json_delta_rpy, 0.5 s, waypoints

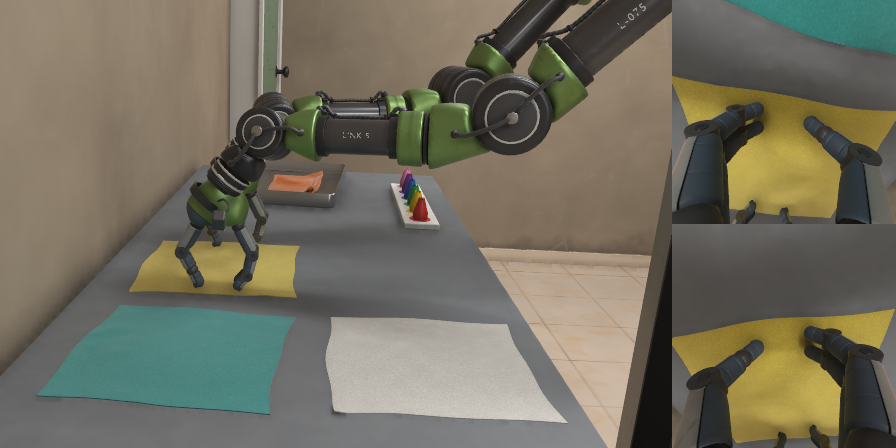R 723 -114 17, -1 0 -100, -100 5 1, 44, tips 0 -31 146, 12 30 147, -12 30 147. L 725 84 17, -1 0 -100, 100 5 -1, 44, tips 0 31 145, 12 -30 146, -12 -30 147. Base. Camera 600 1062 397, -5 -96 -28, -100 4 5

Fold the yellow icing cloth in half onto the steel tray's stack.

{"right": {"position": {"x": -0.9, "y": 0.0, "z": -5.0}, "rotation": {"roll": 0.0, "pitch": 0.3, "yaw": -0.2}, "grip": 0.09, "thumb": {"thumb_x": 0.0, "thumb_y": 20.7, "thumb_z": -6.4}, "index": {"index_x": 0.0, "index_y": -15.4, "index_z": -3.8}, "middle": {"middle_x": 0.0, "middle_y": -15.9, "middle_z": -4.0}}, "left": {"position": {"x": -0.8, "y": -0.1, "z": -4.1}, "rotation": {"roll": 0.0, "pitch": 0.1, "yaw": 0.0}, "grip": 0.07, "thumb": {"thumb_x": 0.0, "thumb_y": -20.9, "thumb_z": -6.8}, "index": {"index_x": 0.0, "index_y": 16.3, "index_z": -4.2}, "middle": {"middle_x": 0.0, "middle_y": 17.3, "middle_z": -4.7}}, "base": {"forward": 0.1, "left": 0.0, "turn_left": 0.0}}
